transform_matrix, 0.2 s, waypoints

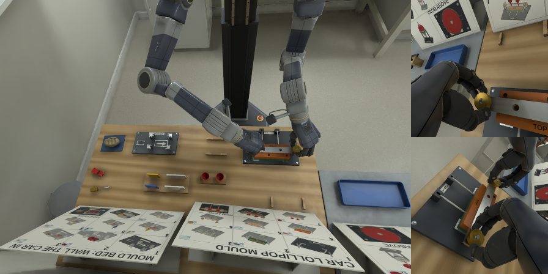R 459 38 890, 0 0 -100, 0 100 0, 20, tips 14 30 123, 23 66 125, 6 64 124, -10 41 57, -21 40 52. L 458 211 889, 0 0 -100, -82 -57 0, 20, tips 15 -29 124, 24 -64 125, 6 -64 124, -10 -42 56, -22 -41 51. Base. Camera 805 -30 1647, -45 -12 -88, -7 99 -10
right matrix: -1.000 0.003 0.002 0.459 0.003 1.000 -0.004 0.038 -0.002 -0.004 -1.000 0.890; gripper: 0.020; thumb: 0.014 0.030 0.123; index: 0.023 0.066 0.125; middle: 0.006 0.064 0.124; ring: -0.010 0.041 0.057; little: -0.021 0.040 0.052
left matrix: 0.574 -0.819 -0.002 0.458 -0.819 -0.574 -0.001 0.211 0.000 0.002 -1.000 0.889; gripper: 0.020; thumb: 0.015 -0.029 0.124; index: 0.024 -0.064 0.125; middle: 0.006 -0.064 0.124; ring: -0.010 -0.042 0.056; little: -0.022 -0.041 0.051
base: 0.000 0.000 0.000

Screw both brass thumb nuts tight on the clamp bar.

right matrix: -0.960 0.279 0.000 0.459 0.279 0.960 -0.004 0.038 -0.001 -0.004 -1.000 0.890; gripper: 0.004; thumb: 0.019 0.060 0.111; index: 0.021 0.048 0.119; middle: 0.006 0.050 0.118; ring: -0.011 0.042 0.056; little: -0.021 0.041 0.051
left matrix: 0.318 -0.948 0.005 0.459 -0.948 -0.318 -0.004 0.212 0.005 -0.003 -1.000 0.891; gripper: 0.005; thumb: 0.019 -0.062 0.110; index: 0.022 -0.049 0.120; middle: 0.006 -0.051 0.119; little: -0.022 -0.042 0.051
